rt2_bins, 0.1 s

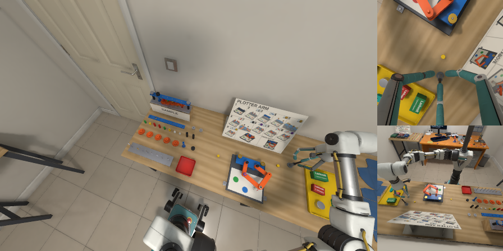R 695 -453 944, -1 1 -100, 99 16 -1, 28, tips 0 -21 200, 18 10 199, -18 10 200. Base. Camera 240 22 1679, 44 24 -87, 47 -88 -1

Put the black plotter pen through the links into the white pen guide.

0 133 122 129 129 127 129 214 128 128 128 128 128 128 128 128 128 128 128 128
